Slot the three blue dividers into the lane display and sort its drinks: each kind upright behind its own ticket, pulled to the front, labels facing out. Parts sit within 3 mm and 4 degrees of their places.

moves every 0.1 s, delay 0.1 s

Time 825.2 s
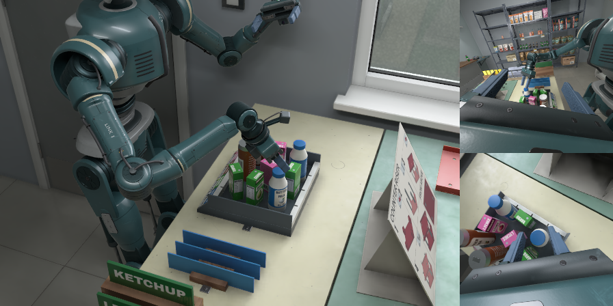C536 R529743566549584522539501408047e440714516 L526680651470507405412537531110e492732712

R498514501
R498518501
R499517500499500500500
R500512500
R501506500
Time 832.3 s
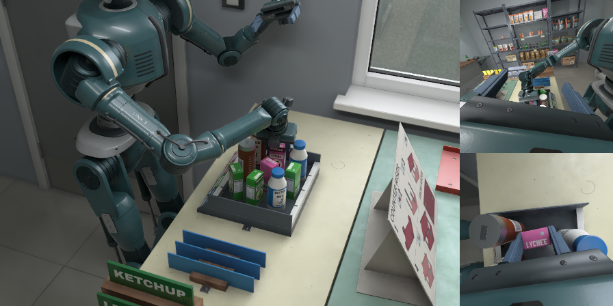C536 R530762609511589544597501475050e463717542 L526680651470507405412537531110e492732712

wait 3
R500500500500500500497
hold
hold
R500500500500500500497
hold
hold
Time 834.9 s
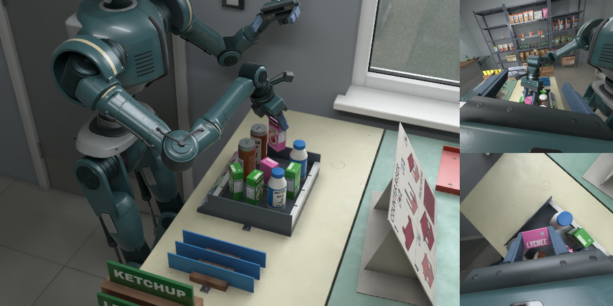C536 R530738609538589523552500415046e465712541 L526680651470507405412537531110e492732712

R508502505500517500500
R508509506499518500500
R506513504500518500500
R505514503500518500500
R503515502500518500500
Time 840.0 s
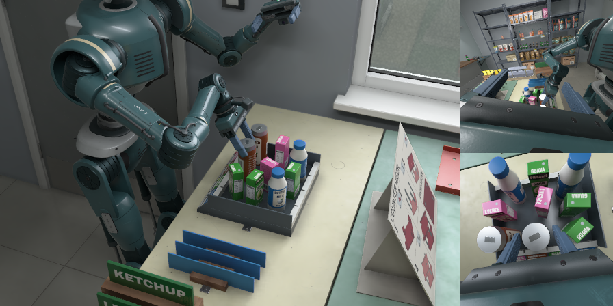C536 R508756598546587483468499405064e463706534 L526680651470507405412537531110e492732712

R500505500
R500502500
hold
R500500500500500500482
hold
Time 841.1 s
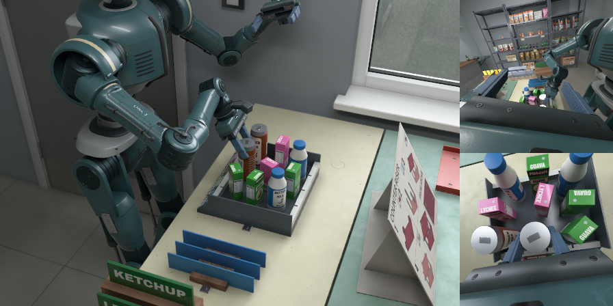C536 R507756598546587484469500405048e463707534 L526680651470507405412537531110e492732712

R500486500500491499500
R500488500500487499500
R500490500500484500500
R500492500500483500500
R500493501499482500500
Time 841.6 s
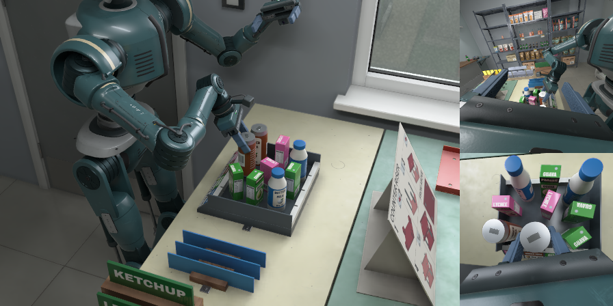C536 R508751598549587496492500400048e461702528 L526680651470507405412537531110e492732712

R500495502499482500500
R500497503500483500500
R499498504500483500500e495491491
R499499505500482500500e495491491
R499499506500482500500e495493492
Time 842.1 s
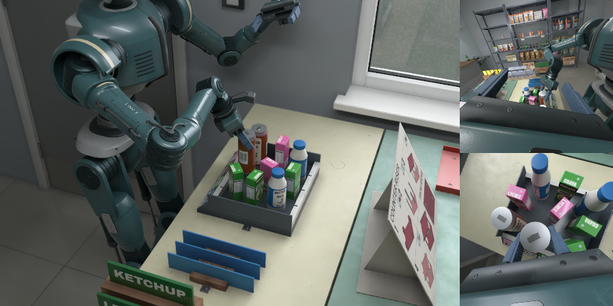C536 R507749600547587512526500403048e457697522 L526680651470507405412537531110e492732712

R500500505500483500500e495495493
R500500505500483500500e496494494
R500501505500483500500e496495494
R500501505500483500500e497494495
R500501505500483500500e498494496
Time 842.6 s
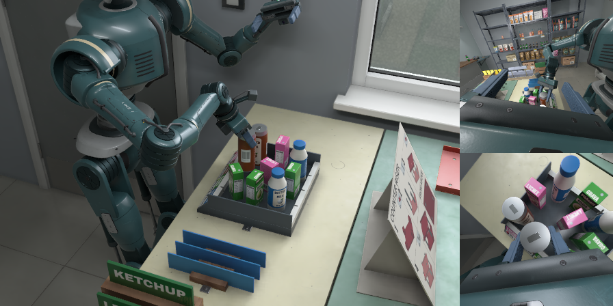C536 R507750603541587527555500417048e456694519 L526680651470507405412537531110e492732712

R500501504500482499500e498495497
R500502504500483499500e499496498
R499502504500484500500e500496499
R500502502500488500500e500496499
R500502501500492500500
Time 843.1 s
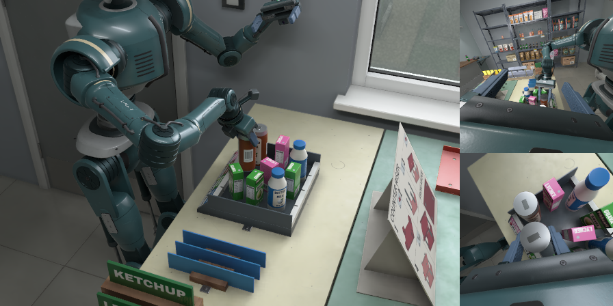C536 R507751605531587538577500437048e455692518 L526680651470507405412537531110e492732712

R500501500500496500500
hold
hold
R497504501500500500500
R495509502
R495511501
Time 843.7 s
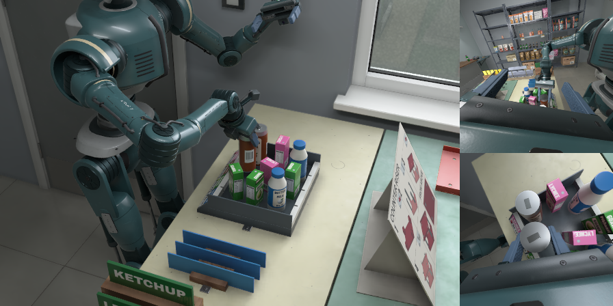C536 R507753605530587539580500440048e455693518 L526680651470507405412537531110e492732712

R497509501
R499507500
R500504500500500500515
R500502500
hold
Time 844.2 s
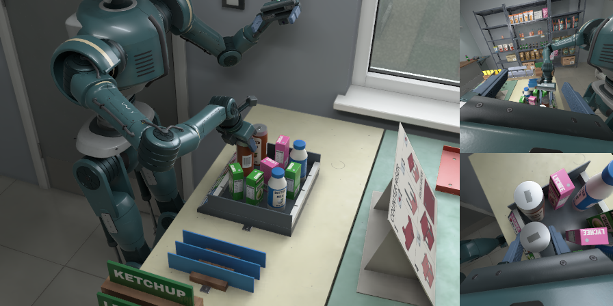C536 R506757606530587539580500440058e455695519 L526680651470507405412537531110e492732712

hold
hold
hold
R500491500
R501480501
R505470505500499500500
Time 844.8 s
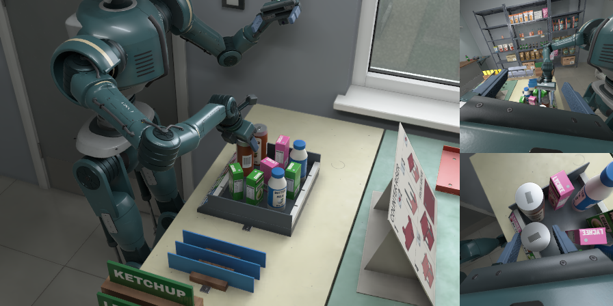C536 R506753606530587539580500440063e455693518 L526680651470507405412537531110e492732712

R510467512500498500500
R518474522500497501500
R524484529500497501500
R521497525500497500500e520496523
R513506516
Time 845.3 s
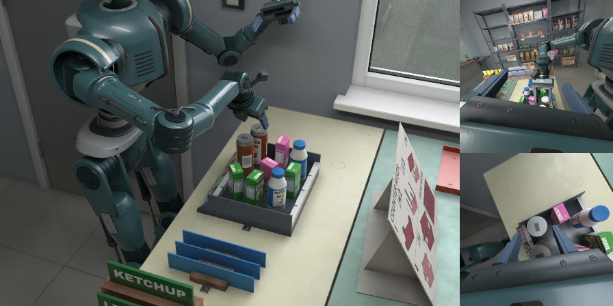C536 R515742617527587541583501444063e465688528 L526680651470507405412537531110e492732712

R506506507
hold
hold
hold
R500506500501499500500
R500513500501498500500
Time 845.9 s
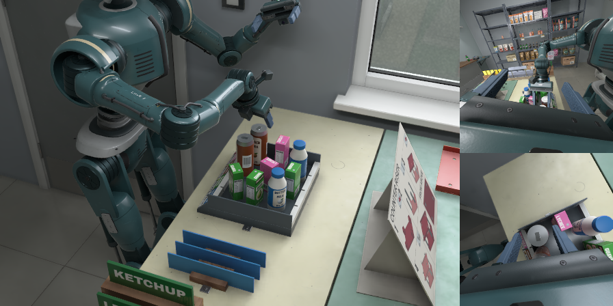C536 R517744619527587541583500444063e466689530 L526680651470507405412537531110e492732712

R500521500
R499525500500499500500
R499523500
R500517500
R500510500
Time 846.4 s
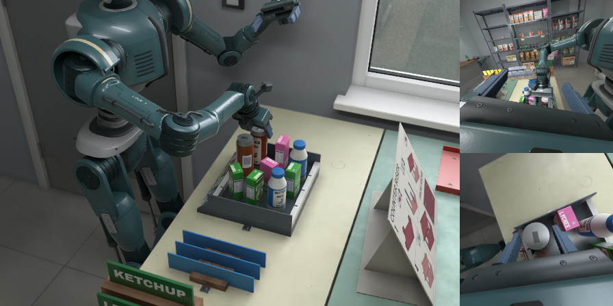C536 R516755619526587542584501446063e465695531 L526680651470507405412537531110e492732712

R500505500
R500502500
hold
R500500500500500500482
hold
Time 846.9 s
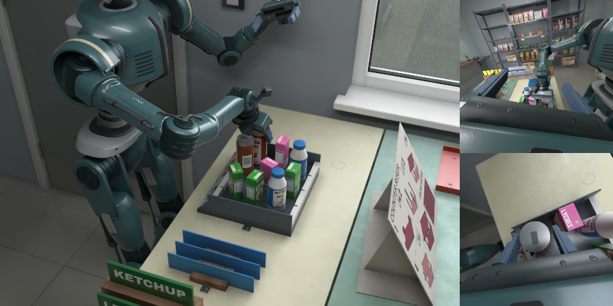C536 R516757619526587542584501446062e465696531 L526680651470507405412537531110e492732712

hold
hold
hold
hold
R500490500500502500500
R500481500500504500500
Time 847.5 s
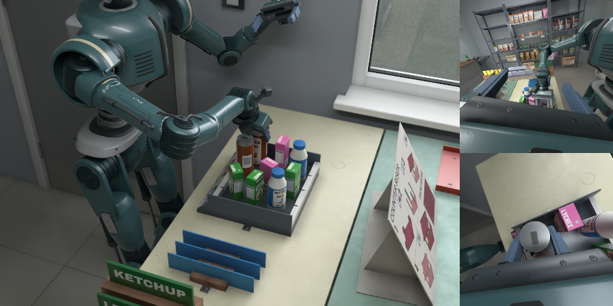C536 R516756619526587542583501445048e465696531 L526680651470507405412537531110e492732712

R501476500500509499500
R500475500500514500500
R500474500500518500500
R500475500500519500500
R500475500500519500500
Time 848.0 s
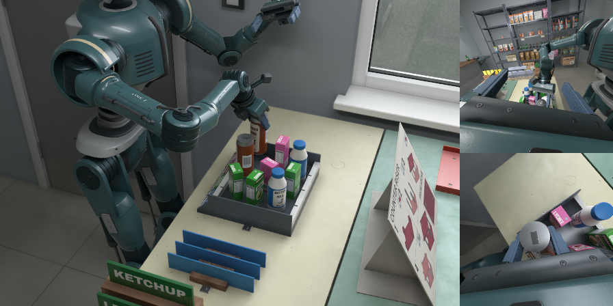C536 R517743619537587533566501425048e467690531 L526680651470507405412537531110e492732712

R500475500500519500500e507484507
R500475500500519500500
R500475500500520500500
R501476498500520500500
R501476495500519500500
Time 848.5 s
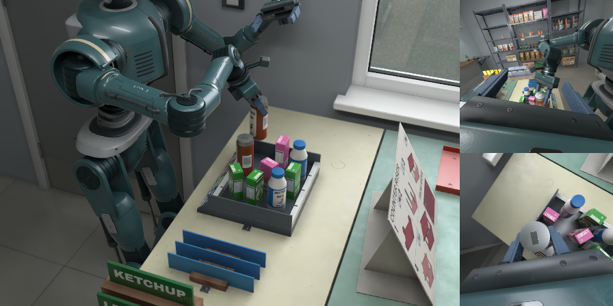C536 R517729618546587517535500406048e471682536 L526680651470507405412537531110e492732712

R501479490500519500500
R502481487500519500500
R503483483500519500500
R504487480500519500500
R504492478500519499500
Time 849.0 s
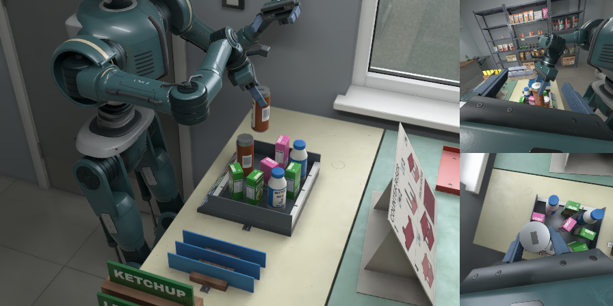C536 R518720610549587500499500400048e472676538 L526680651470507405412537531110e492732712

R503495477500519499500
R503499477500519500500
R503503479500518500500
R502506486500514500500
R501507492500509500500
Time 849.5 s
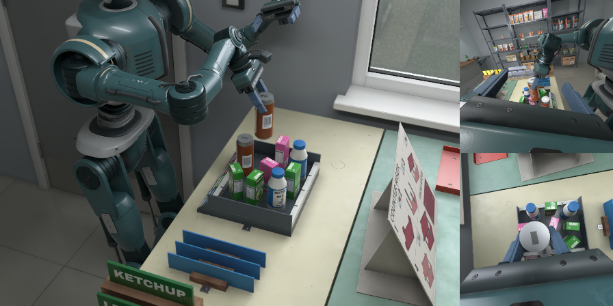C536 R520720599547587484467500406048e471676537 L526680651470507405412537531110e492732712

R500504497500505500500
hold
hold
R500508501
R500518501
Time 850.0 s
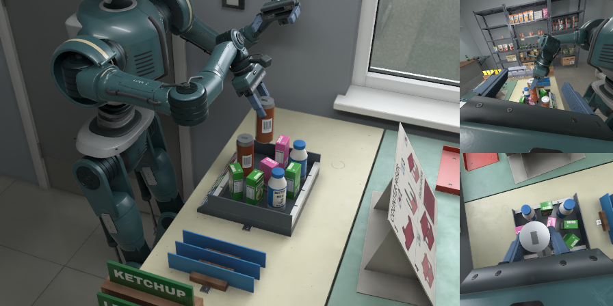C536 R520723598546587481462500407048e471678537 L526680651470507405412537531110e492732712

R499530500500499500500
R499540500
R499547501e499521501
R499547501500499499500
R498541501
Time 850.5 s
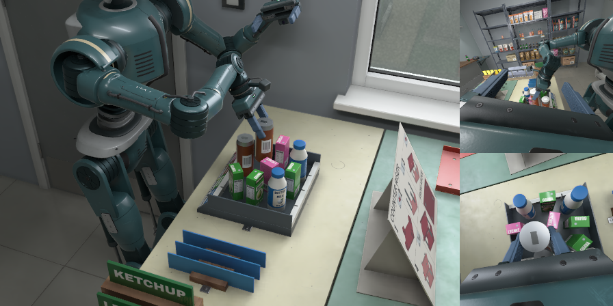C536 R520745599547587482464500407048e471688538 L526680651470507405412537531110e492732712

R497533501500500500500
R497522501
R497515501
R498508501
R499504500500500500515
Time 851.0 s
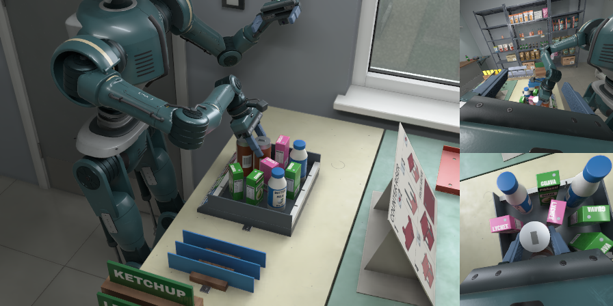C536 R518757599547587482464500407048e470695539 L526680651470507405412537531110e492732712

hold
hold
hold
hold
hold
R500491500
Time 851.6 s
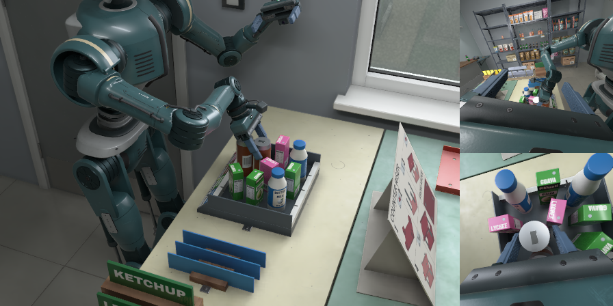C536 R518757599547587482464500407063e470695539 L526680651470507405412537531110e492732712

R500481500
R500473500501504502500
R500469500501508504476
R501473498501510504500
R502481494502510504500
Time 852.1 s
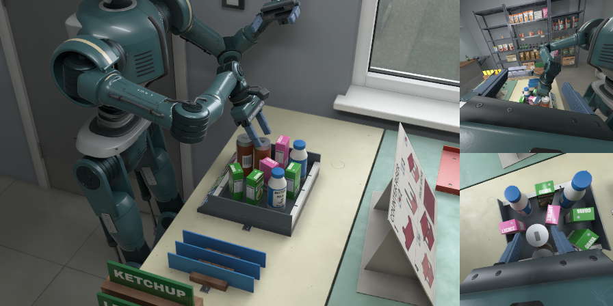C536 R518744599541589479455500411050e472689539 L526680651470507405412537531110e492732712

R505494484503511504500
R508507475503513504500
R509516472503514505500
R508520474503514505500
R505518482503512504500
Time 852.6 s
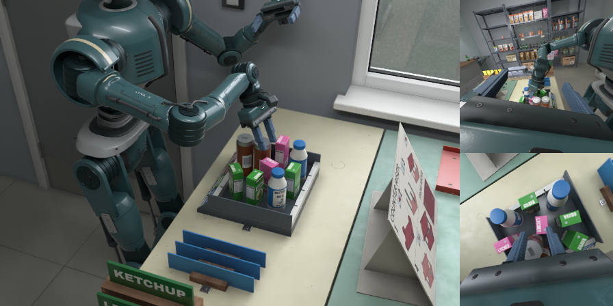C536 R522748587528593476435500424039e469692536 L526680651470507405412537531110e492732712

R503514489502508503500
R502508495501504501500
hold
hold
hold
R500505501
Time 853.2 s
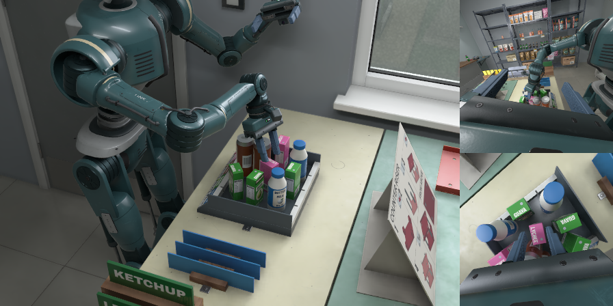C536 R523752584524594476429499429039e468694535 L526680651470507405412537531110e492732712

R500511501
R499518500e500505502
R499521499
R500519500
R500514501
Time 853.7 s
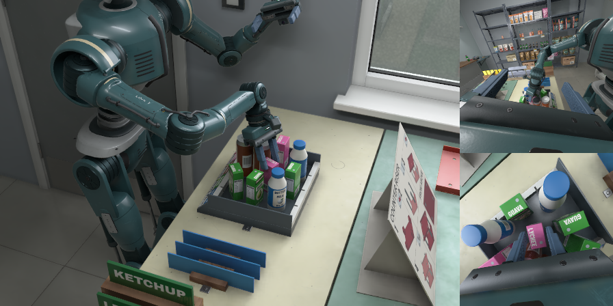C536 R523760584524594476429499429039e468697536 L526680651470507405412537531110e492732712

R500508500
R500505499
hold
R500501500
R500500500500500500491
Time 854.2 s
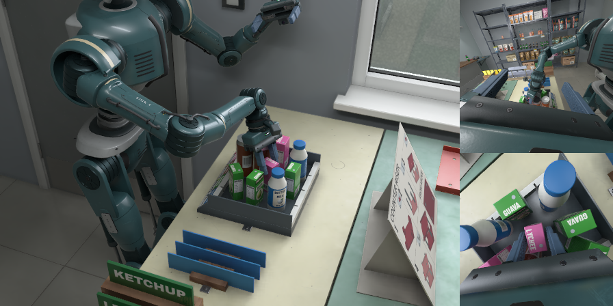C536 R523763584524594475429499429039e468699537 L526680651470507405412537531110e492732712

hold
hold
hold
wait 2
R500491500500499500500
R500481500500497500500
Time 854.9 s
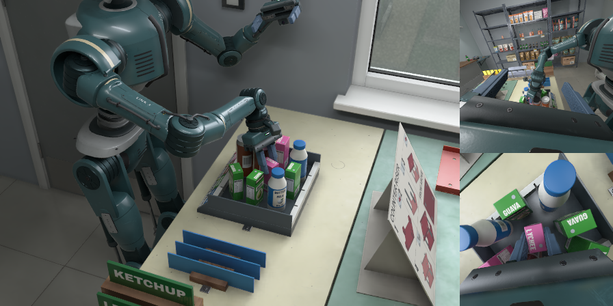C536 R523763584524594476429499429031e468698536 L526680651470507405412537531110e492732712

R500474500500492500500
R500472501500486500500
R500471500500483500500
R500470500500482500500
R500470500500482500500
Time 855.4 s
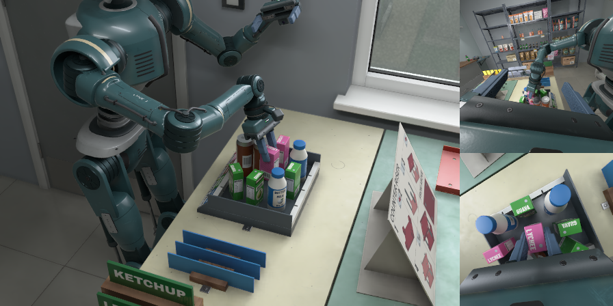C536 R523749584528594482446500416031e466690531 L526680651470507405412537531110e492732712

R501470500500482500500
R501470500500482500500
R500471500500482500500
R500471500500482500500
R500471500500482500500
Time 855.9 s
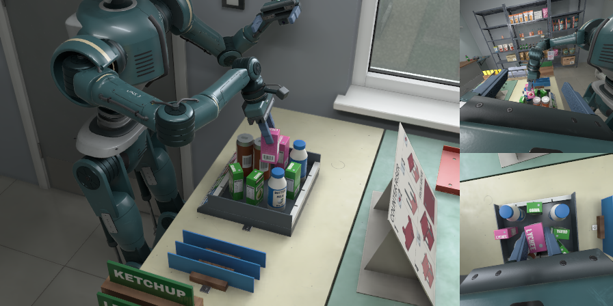C536 R523733584533594492478500402031e463682525 L526680651470507405412537531110e492732712

R500471501500482500500
R499474503500483500500
R497479511500483500500
R494485520500483500500
R492491526500482500500
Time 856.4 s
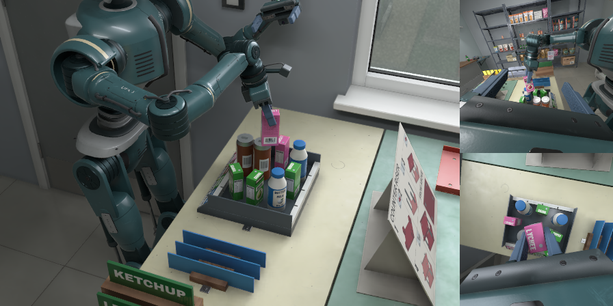C536 R522719587533594504511500401031e462676524 L526680651470507405412537531110e492732712

R492495527500482500500
R492499527500482500500
R491502528500482500500
R491505529501481500500
R492506527501482500500
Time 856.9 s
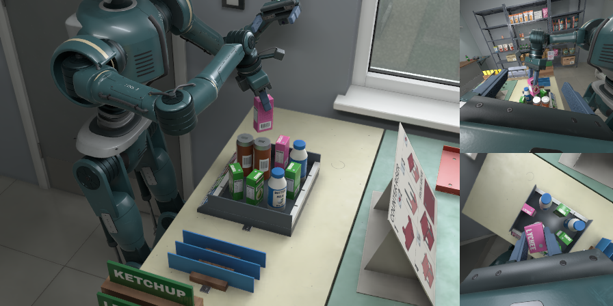C536 R518718602530594515544500410031e466677529 L526680651470507405412537531110e492732712

R492509526500482500500
R492512525500482500500
R492514523500482500500
R493517522500482500500
R494521519500482500500
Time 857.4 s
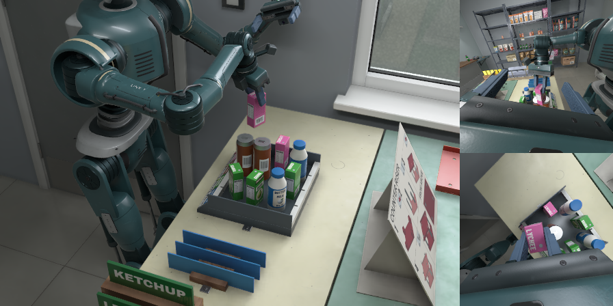C536 R513724616523594525572500431031e470682535 L526680651470507405412537531110e492732712

R495523516500482500500
R496524512501482500500
R497524508501483500500
R499520504500487500500
R499513502500491500500
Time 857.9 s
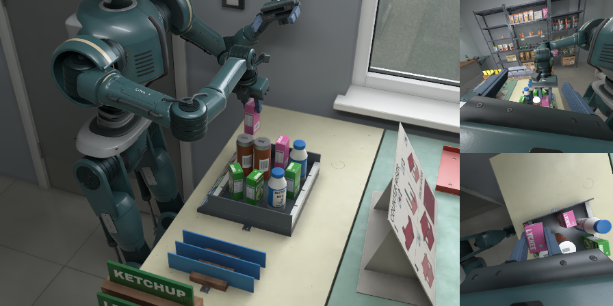C536 R511737623514594531591501458031e471690538 L526680651470507405412537531110e492732712

R499507500
hold
hold
hold
R501507500
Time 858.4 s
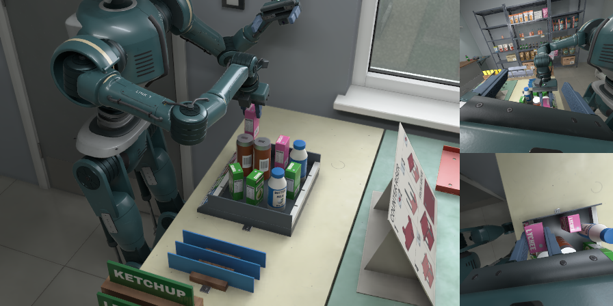C536 R511740623512594532593501463031e471691538 L526680651470507405412537531110e492732712

R501516500501500499500
R500528500
R499536500502500499500
R498536500e496515500
R497531500e497512501
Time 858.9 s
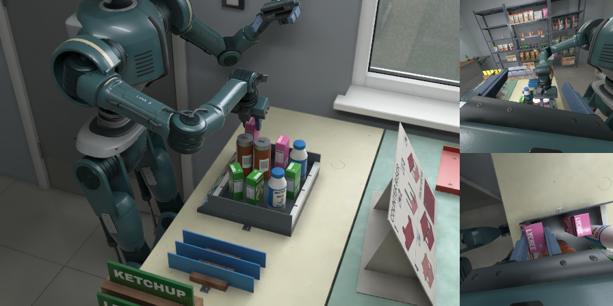C536 R511755623513593534593501463031e469699538 L526680651470507405412537531110e492732712

R497521502
R497514502
R499508500
R500504500500500500512
R500501500
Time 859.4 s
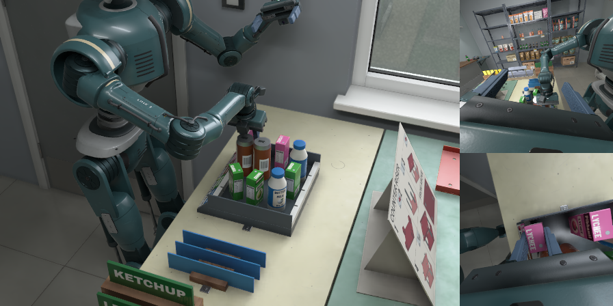C536 R510763624513593534593501463033e468702539 L526680651470507405412537531110e492732712

hold
hold
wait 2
R500491500
R500481500500501500500
R500471500500505499500
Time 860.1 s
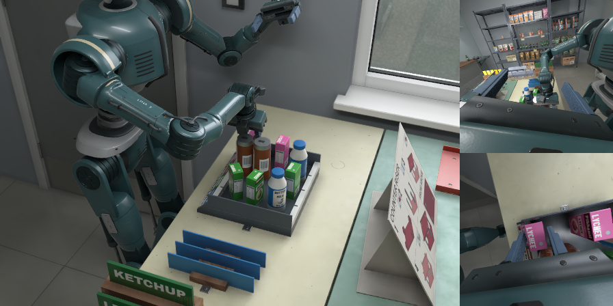C536 R510760624513593534593501463043e468700538 L526680651470507405412537531110e492732712

R500467499501509499516
R500470496501511500500
R498476491501512500500
R495483480501514499500
R493490469501517499500
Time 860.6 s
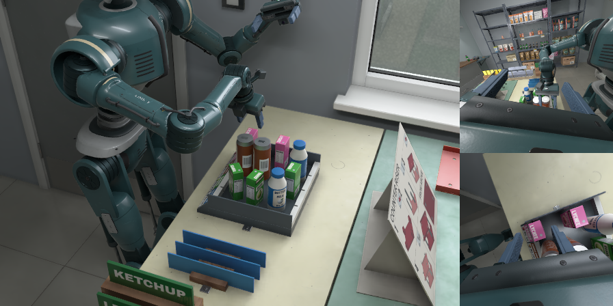C536 R509745621521592532584500446059e467694532 L526680651470507405412537531110e492732712

R492495462502518499500
R491498461502518499500
R491501462501518499500
R491504462501518499500
R491506461501518499500
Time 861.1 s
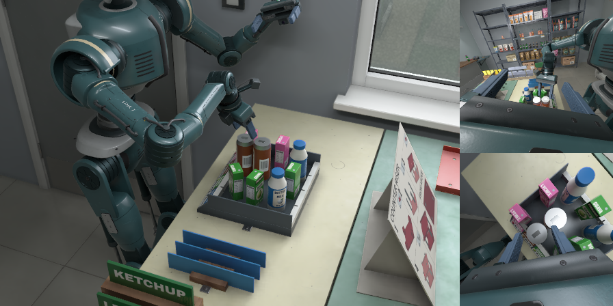C536 R505744600533591526561500421059e453695517 L526680651470507405412537531110e492732712

R492507462501518499500
R492510464500517499500e474500482
R493512467500516499500e475502485
R495513477500513499500e482506491
R497513487500509499500
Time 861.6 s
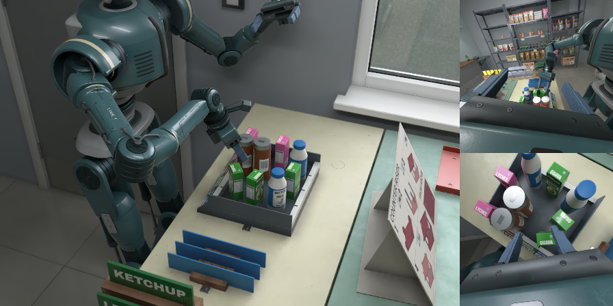C536 R500749581542590515533500406059e439697508 L526680651470507405412537531110e492732712

R499508495500505500500
hold
R500500500
hold
R500501500
R500509500
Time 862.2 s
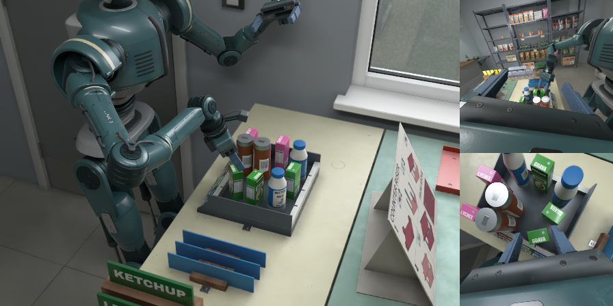C536 R500752579543590512527500404059e438698508 L526680651470507405412537531110e492732712

R500518500
R499523500
R500521500
R500514500
R500507500
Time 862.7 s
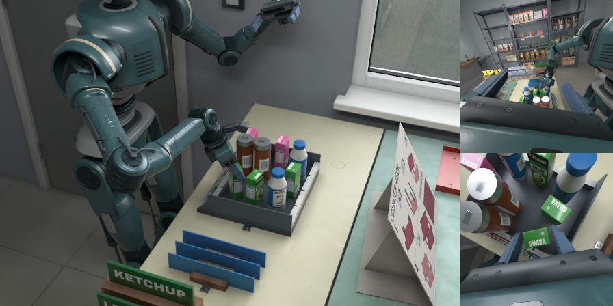C536 R500761579543590512527500404059e437703509 L526680651470507405412537531110e492732712

hold
hold
R500499500500500500486
hold
hold
